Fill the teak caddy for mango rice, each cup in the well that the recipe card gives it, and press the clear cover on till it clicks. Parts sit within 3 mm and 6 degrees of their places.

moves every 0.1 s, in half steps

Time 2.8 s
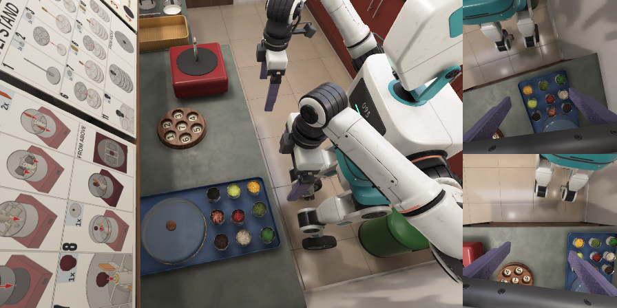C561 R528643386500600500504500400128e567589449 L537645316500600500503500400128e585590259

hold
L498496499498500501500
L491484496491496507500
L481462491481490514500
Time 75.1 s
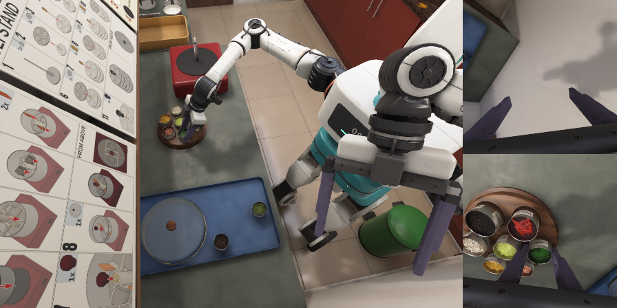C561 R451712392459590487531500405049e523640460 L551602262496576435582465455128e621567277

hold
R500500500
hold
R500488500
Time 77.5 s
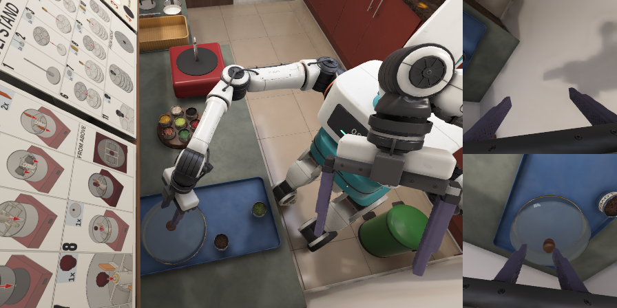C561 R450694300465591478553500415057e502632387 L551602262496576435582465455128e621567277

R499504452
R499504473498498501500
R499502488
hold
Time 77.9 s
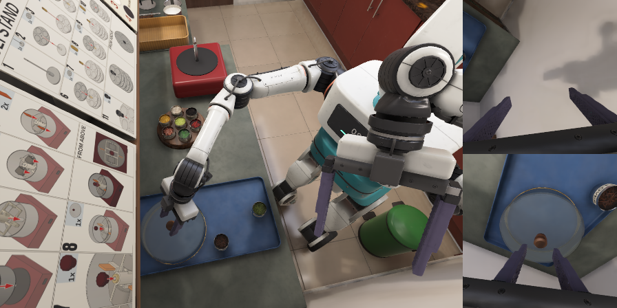C561 R450695295465591477554499416057e504633379 L551602262496576435582465455128e621567277

hold
hold
R498514501501500502489
R500530500
R500540500
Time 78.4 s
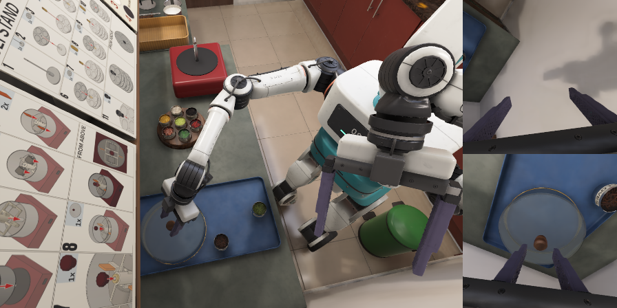C561 R450698295464590477554500416057e504635379 L551602262496576435582465455128e621567277

R500538500
R500528500
R500518500
R500510500
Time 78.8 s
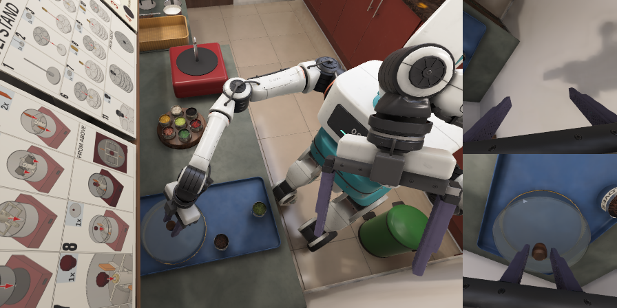C561 R450704295464590477554500416046e504638379 L551602262496576435582465455128e621567277

hold
hold
R500500500500500500460
R500500500500500500460
R500500500500500500460
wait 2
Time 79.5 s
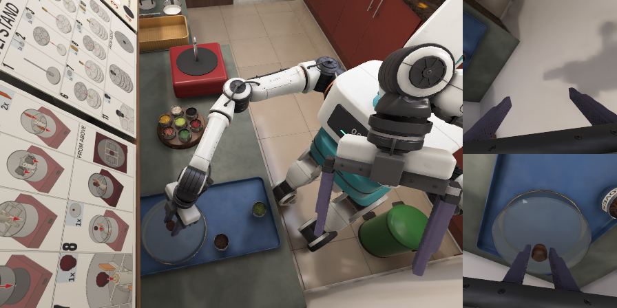C561 R450705295464590477554500416031e504638379 L551602262496576435582465455128e621567277

R500500500500500500469
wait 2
R500490500
R500470500
R499442502
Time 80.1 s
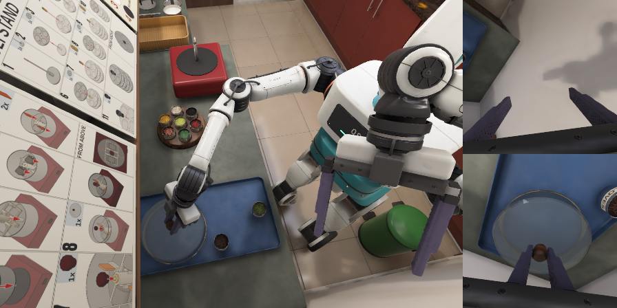C561 R450702295464591477554500416031e504637379 L551602262496576435582465455128e621567277

R500416508
R499420535500502500500
R498448575500506500500
R494476604499510498500
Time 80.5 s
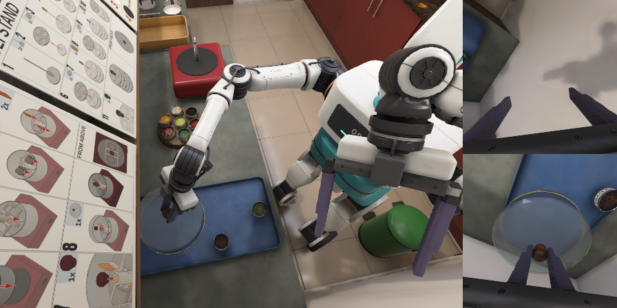C561 R450687303463590478552500415031e502629388 L551602262496576435582465455128e621567277

R494490612499510498500
R496496611500510500500
R496500611502510499500
R496500613501510498500
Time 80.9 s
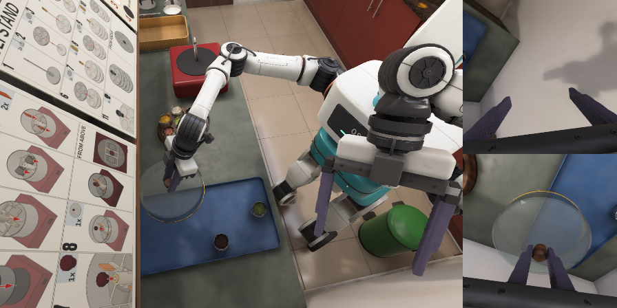C561 R449686325462590480547500412031e501629411 L551602262496576435582465455128e621567277

R496500613500510500500
R496500611500510500500
R496498611502510499500
R496498611502510499500
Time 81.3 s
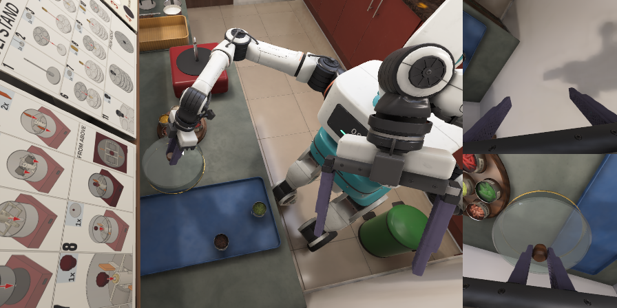C561 R447686353461591483539500408031e505631432 L551602262496576435582465455128e621567277

R496498611500510500500
R496500611500510500500e539504572
R496500611502510499500
R495500609500510500500
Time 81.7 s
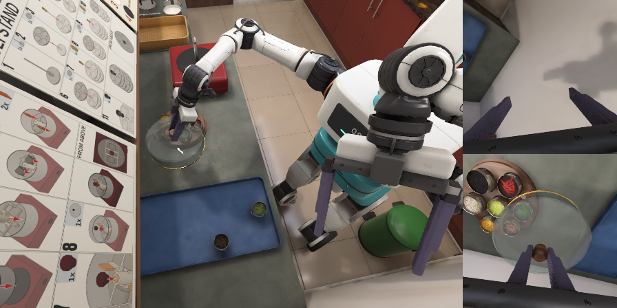C561 R446686378460591486532500405031e514632449 L551602262496576435582465455128e621567277

R496502611500510500500
R496506605502510499500
R495508593502510499500
R496508574500508500500
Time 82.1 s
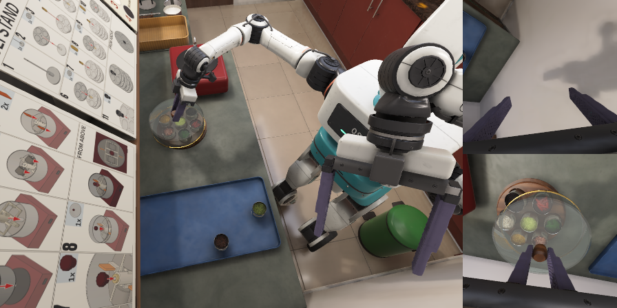C561 R445688400459591490525500403031e524636461 L551602262496576435582465455128e621567277

R498508552
R500506531500502500500
hold
R500498500502502499500
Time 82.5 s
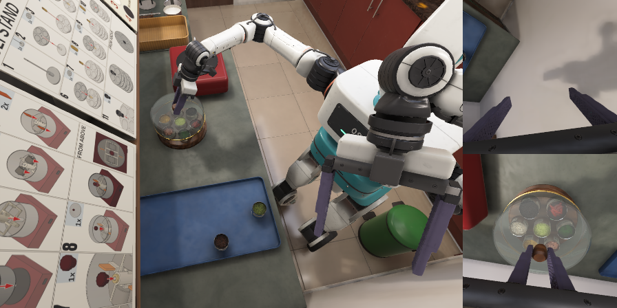C561 R445689408459591490523500403031e528637465 L551602262496576435582465455128e621567277

hold
hold
R502512499
R502528499
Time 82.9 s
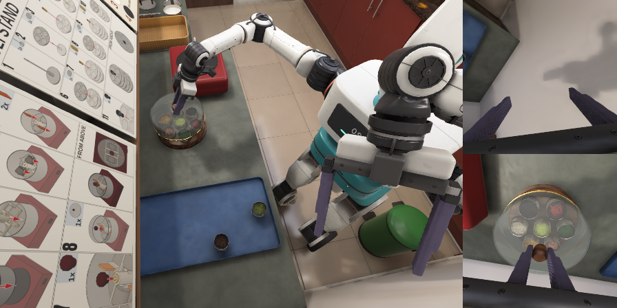C561 R445690408459591491522500403031e528637464 L551602262496576435582465455128e621567277

R501538502
R500538500
R502534499
R502528499
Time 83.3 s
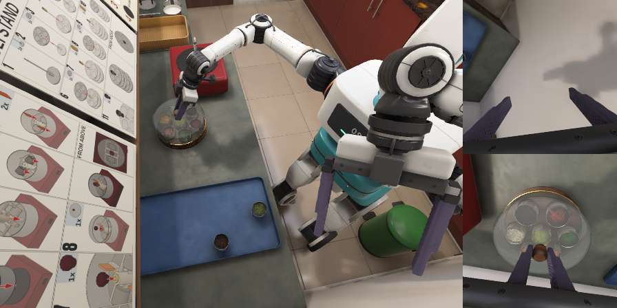C561 R445699408459591491522500403031e528638465 L551602262496576435582465455128e621567277

R501522502
R500518500
R500514500
R500512500
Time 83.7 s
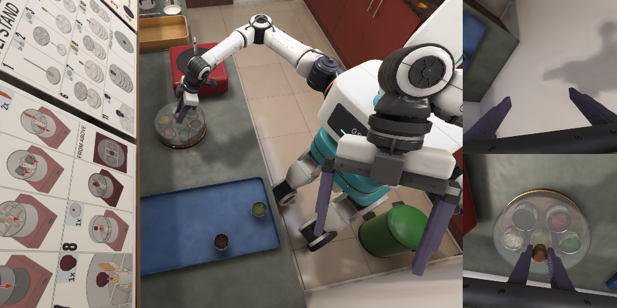C561 R445703408459591491522500403031e528638465 L551602262496576435582465455128e621567277

R500516500
R500526500
R500536500
R500546500
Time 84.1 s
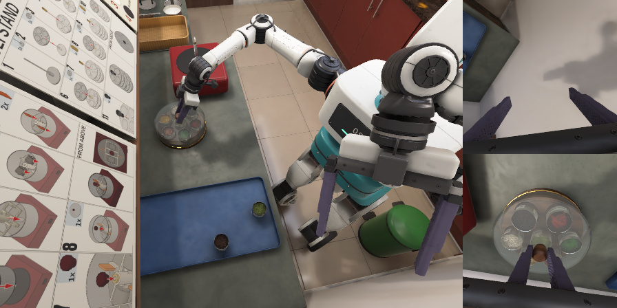C561 R445703408458590490522500403031e529639465 L552602262496576435582465455128e621567277

R500554500
R500560500
R498560501501500496500
hold
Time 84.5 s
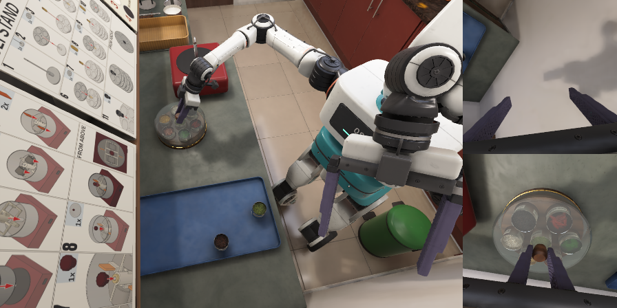C561 R445704408456589490522500403031e529639465 L553602262495576435582466455128e622567277

hold
R498546501
R498530501
R498512501
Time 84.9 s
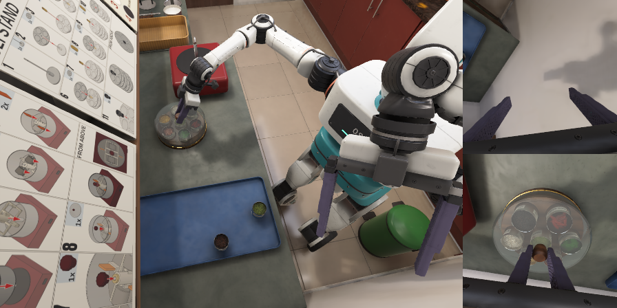C561 R445704408457590490522500403031e529639465 L552602262496576435582465455128e622567277

R498498499
R498494499
hold
hold
hold
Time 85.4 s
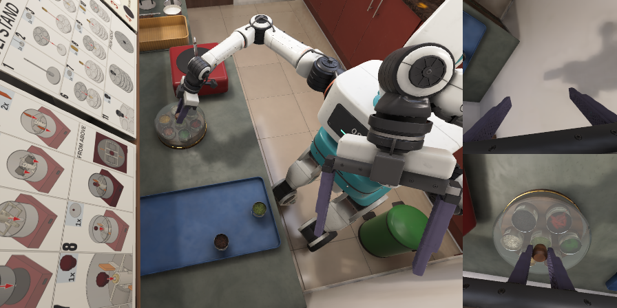C561 R445704408459591490522500403031e529639465 L551602262496576435582465455128e621567277

R498494499500500500529
hold
hold
hold
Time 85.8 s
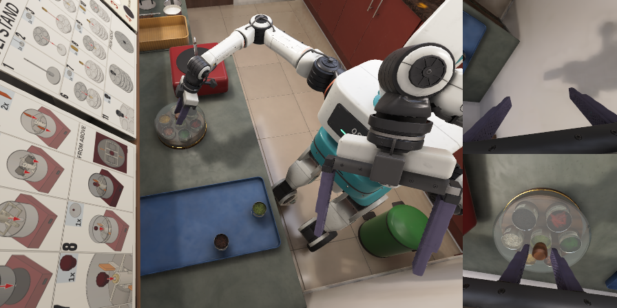C561 R445703408459591490522500403058e528639465 L551602262496576435582465455128e621567277

hold
hold
R500500500
R500486500
R502468499
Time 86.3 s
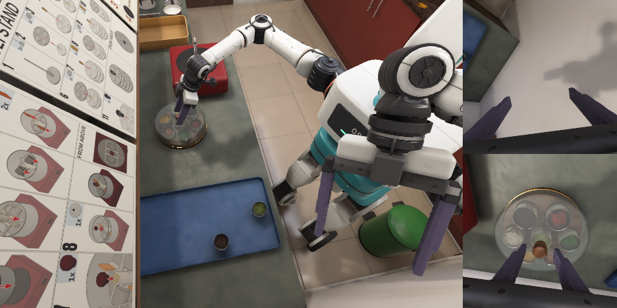C561 R445701408459591490522500403060e528638465 L551602262496576435582465455128e621567277

R504446501
R509430504
R533434507
R558450513
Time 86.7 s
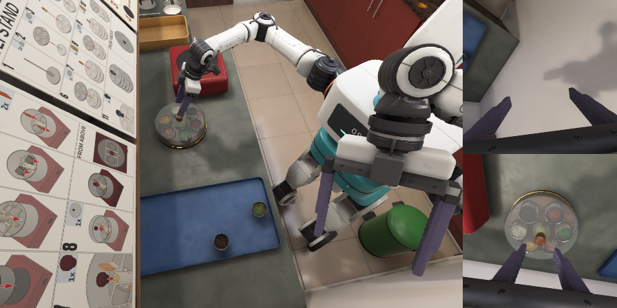C561 R450687409459591490522500403060e530638466 L551602262496576435582465455128e621567277

R564470515
R560490514
R546500510
R533502507e522510513
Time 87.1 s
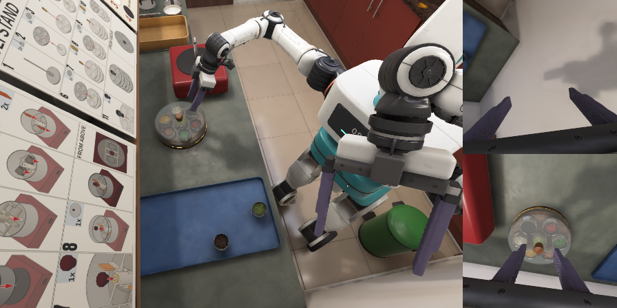C561 R461684412459591491522500403060e539639472 L551602262496576435582465455128e621567277

R518500503e510510506
hold
hold
hold
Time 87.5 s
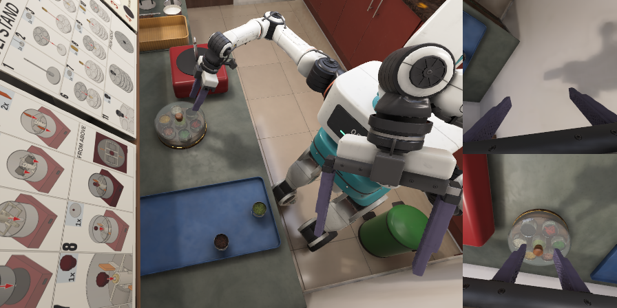C561 R463684412459591490522500403060e540640473 L551602262496576435582465455128e621568277

hold
hold
hold
hold
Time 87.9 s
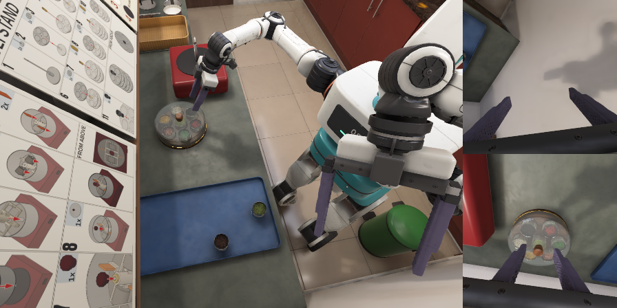C561 R463684412459591490522500403060e540640473 L551602262496576435582465455128e621568277

hold
hold
hold
hold
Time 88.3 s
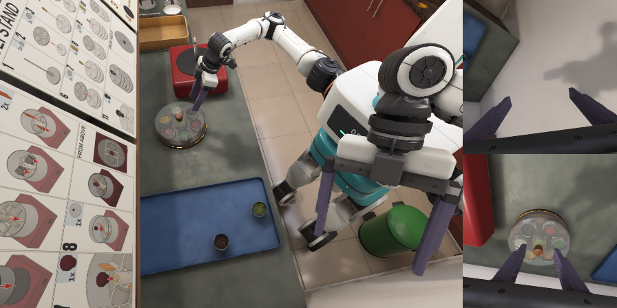C561 R463684412459591490522500403060e540640473 L551602262496576435582465455128e621568277

done
